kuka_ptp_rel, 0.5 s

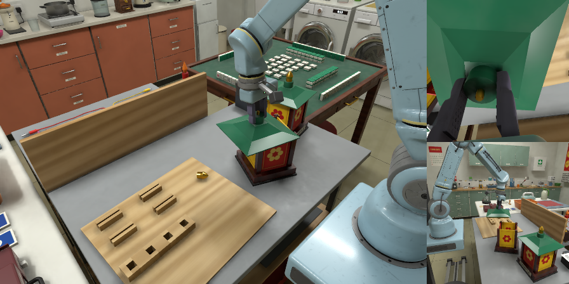R joints -16 18 -12 120 -10 59 -16, 439 44 265, -14 0 -99, 0 100 0, 33. Torso joints 583. Base. Camera 32 543 665, 60 -53 -60, -67 -74 -2

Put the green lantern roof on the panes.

PTP_REL {A1 10.74, A2 5.35, A3 -3.26, A4 -5.23, A5 2.51, A6 0.12, A7 -7.35}
GRIP(0.0)
